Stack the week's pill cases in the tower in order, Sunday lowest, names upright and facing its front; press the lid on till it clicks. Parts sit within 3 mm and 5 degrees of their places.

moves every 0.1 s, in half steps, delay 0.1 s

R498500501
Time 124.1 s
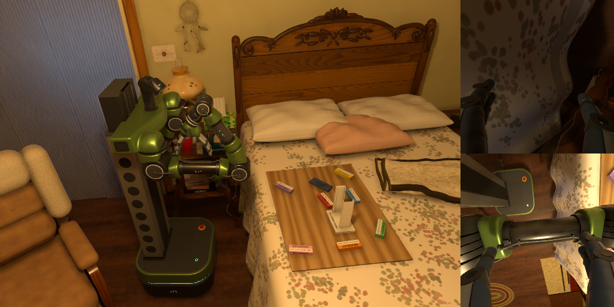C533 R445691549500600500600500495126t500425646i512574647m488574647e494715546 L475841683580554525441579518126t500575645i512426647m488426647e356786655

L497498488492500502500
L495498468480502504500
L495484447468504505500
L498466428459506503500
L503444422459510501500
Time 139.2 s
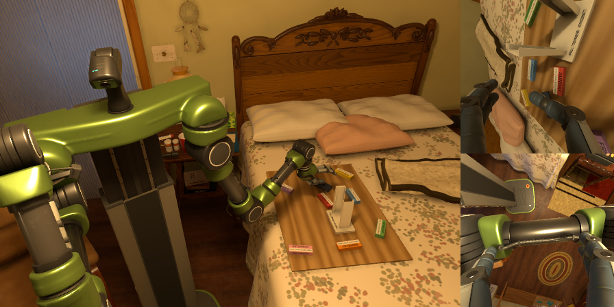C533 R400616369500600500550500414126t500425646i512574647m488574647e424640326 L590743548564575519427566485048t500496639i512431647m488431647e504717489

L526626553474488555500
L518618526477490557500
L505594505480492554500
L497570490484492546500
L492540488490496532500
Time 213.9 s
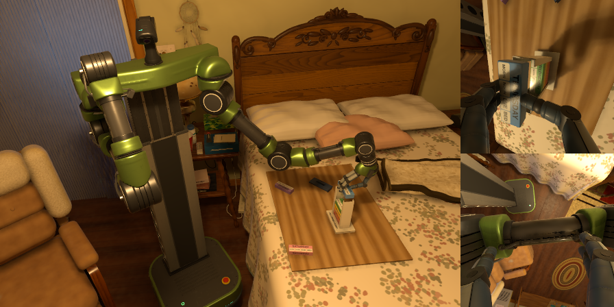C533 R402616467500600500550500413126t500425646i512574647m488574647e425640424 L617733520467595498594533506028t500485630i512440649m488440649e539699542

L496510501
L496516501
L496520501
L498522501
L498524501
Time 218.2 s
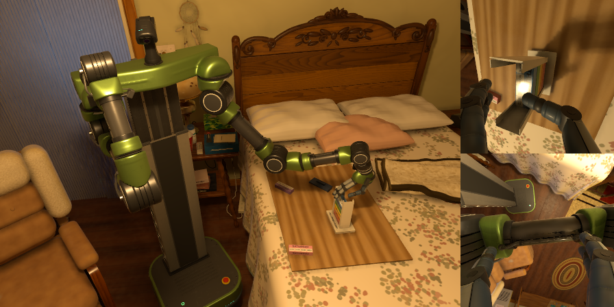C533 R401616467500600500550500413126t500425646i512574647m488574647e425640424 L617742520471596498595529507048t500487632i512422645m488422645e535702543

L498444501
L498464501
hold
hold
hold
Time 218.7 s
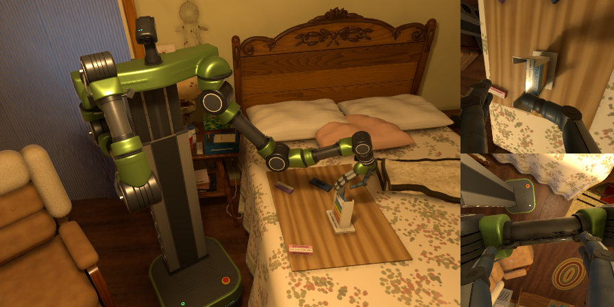C533 R401616467500600500550500413126t500425646i512574647m488574647e425640424 L617731520470595498595530506048t500487631i512422645m488422645e538700542

hold
Lt500534513i500513501m500512501
Lt500554514i500516501m500516501
Li500514501m500514501
Li500512500m500512500
Li500512500m500512500
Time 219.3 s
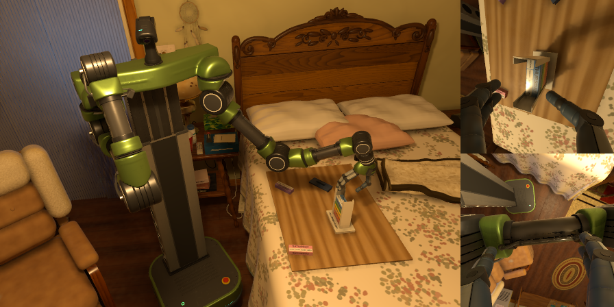C533 R401616467500600500550500413126t500425646i512574647m488574647e425640424 L617731520470595498595530506080t500535646i512438647m488437647e538700542

Li500512500m500512500
Li500512500m500512500
Li500512500m500512500
Lt500497500i500502500m500502500
Lt500489498i500506500m500507500
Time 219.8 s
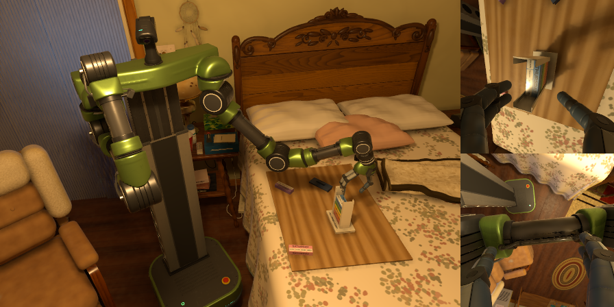C533 R401616467500600500550500413126t500425646i512574647m488574647e425640424 L617731520470595498595530507068t500541645i512455647m488455647e538700542

R496498501 L496496501t500499500i500501500m500501500
R496490501e500494500 L496488501t500495500i500508500m500508500e501488498
R496478501e500482500 L496476501t500507501i500503500m500503500e501476498
R496464501e500468500 L498462501e501462498
R496452501e500458500 L498450501e501452498
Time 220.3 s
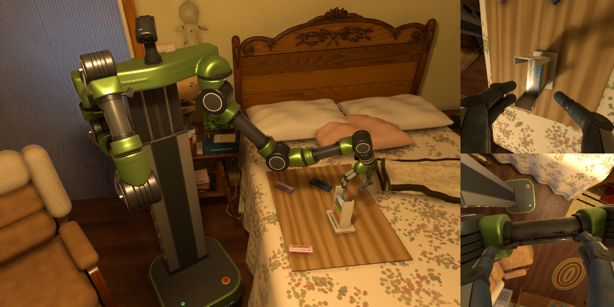C533 R402615466500600500550500413126t500425646i512574647m488574647e425638424 L617730520470595498595530507058t500535645i512460647m488460647e538699542

R496442501e500446500 L498438501e503444497
R496434501e500438500 L496430501e505440496
R496436501e500440500 L496434501e503440497
R496440501e500444500 L496438501e501440498
R496440501e500444500 L498438501e501440498
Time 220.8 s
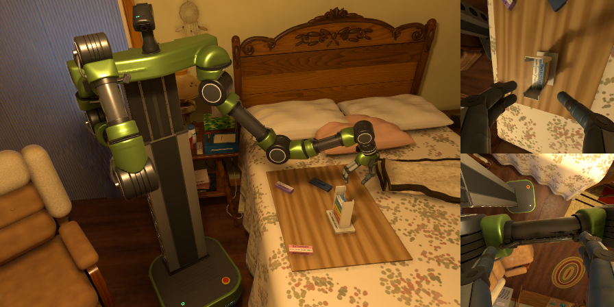C533 R402602466500600500550500413126t500425646i512574647m488574647e426624423 L617717520470595498595530506064t500541645i512460647m488460647e538686542

R496444501e500448500 L498442501e501442498
R494444502e500448500 L498442501e503442497
R494448502e500450500 L496446501e501444498
R494446502e500450500 L496442501e501442498
R496444501e501448502 L496442501e501442498
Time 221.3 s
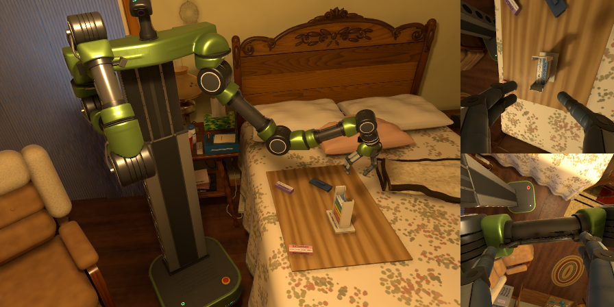C533 R401591466500600500550500413126t500425646i512574647m488574647e425613423 L617706520470595498595530507064t500541645i512460647m488460647e538674542

R496442501e502446501 L496440501e501442498
R496442501e502446501 L496440501e501442498
R496444501e501448502 L496442501e501442498
R496444501e500448500 L498440501e501440498
R496444501e500448500 L498442501e501440498
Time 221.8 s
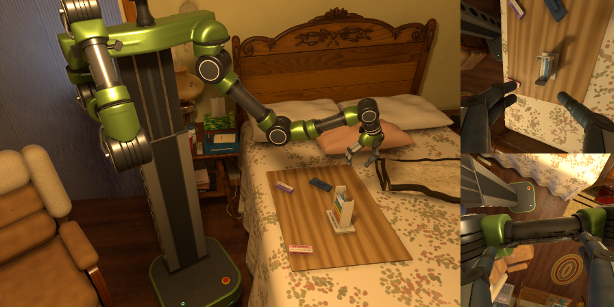C533 R402579466500600500550500413126t500425646i512574647m488574647e425601423 L617694520470595498595530507064t500541645i512460647m488460647e538663542

R496442501e500446500 L496440501e503440497
R494444502e500448500 L496442501e501442498
R494446502e500450500 L496444501e501442498
R494450502e501456502 L496448501e499444498
R496460501e501464502 L496458501e499448498
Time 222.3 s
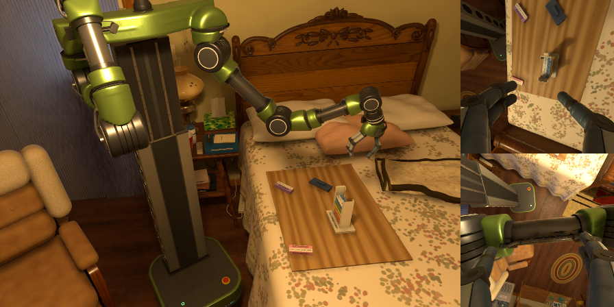C533 R401568466500600500550500413126t500425646i512574647m488574647e425590423 L617683520470595498595530506064t500541645i512460647m488460647e538651542

R496472501 L496470501e499462498
hold
hold
hold
L486518516499478504500
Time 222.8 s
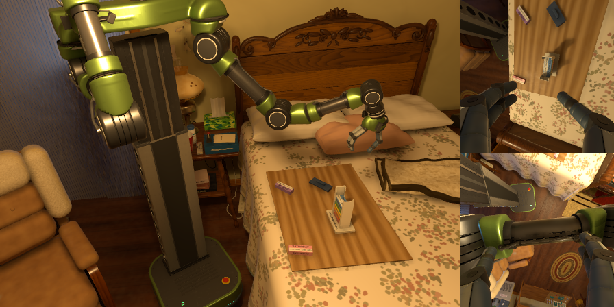C533 R401563466500600500550500413126t500425646i512574647m488574647e425587424 L617678520470595498595530507064t500541645i512460647m488460647e537647542

L474540532498452509500
L460566549496426514500
L454578557496412516500
L449590562497402518500
L447592563499398517500
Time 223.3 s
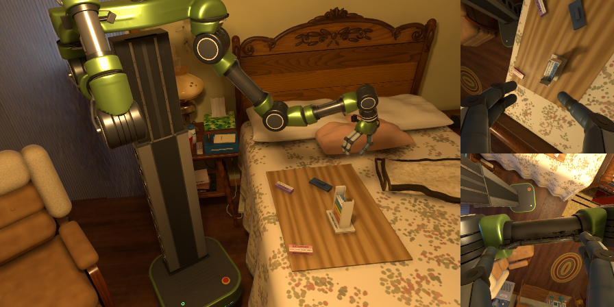C533 R402563467500600500550500413126t500425646i512574647m488574647e425587424 L611689527467593483582537542064t500541645i512460647m488460647e532653548

L445594564501396518500
L443594564503396518500
L443594564503396518500
L442594565505398517500
L441594563505398517500
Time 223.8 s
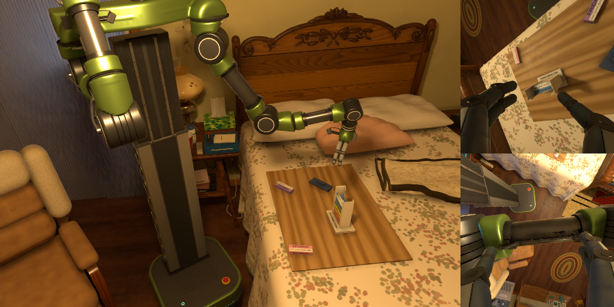C533 R402563466500600500550500413126t500425646i512574647m488574647e425587424 L601709539476589461528544585064t500541645i512460647m488460647e522660556

L439594563507398517500
L439592563509396516500
L439590561509396518500
L437588562511396518500
L434586561512396519500
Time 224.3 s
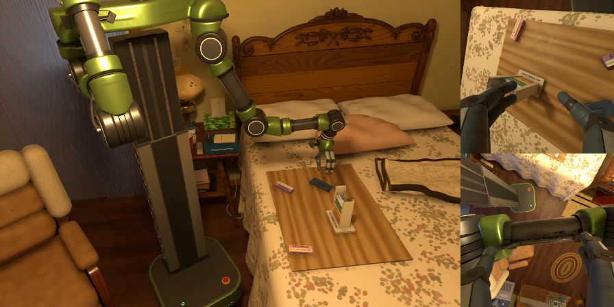C533 R401563467500600500550500413126t500425646i512574647m488574647e425587424 L589728551497589455458539582064t500541645i512460647m488460647e511666561

L432584561512398519500
L432582561514398521500
L430578562514398521500
L430574562515398523500
L430570560515398525500
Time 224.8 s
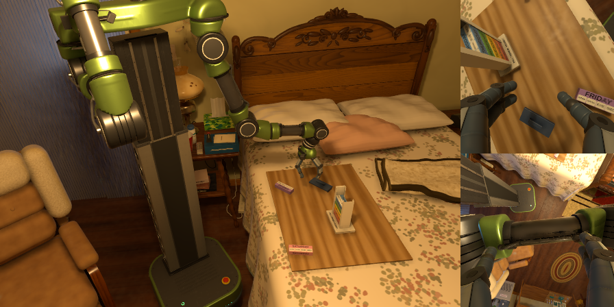C533 R401563466500600500550500413126t500425646i512574647m488574647e425587424 L577746564513594468409524534064t500541645i512460647m488460647e501669564

L427568558515398525500
L429564556518400526500
L429562556518400526500
L432554553518404526500
L435548550515410525500
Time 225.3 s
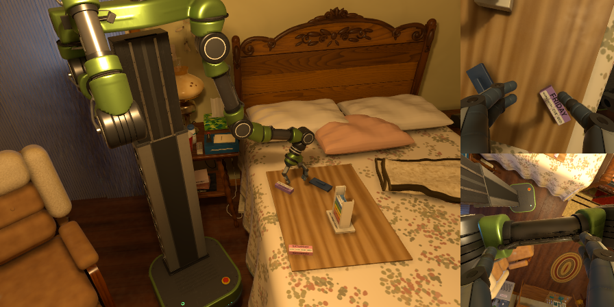C533 R401563466500600500550500413126t500425646i512574647m488574647e425587424 L564759575512598487404508473064t500541645i512460647m488460647e497670566

L441538542514422521500
L451530533511438518500
L468518520508460512500
hold
L493502504
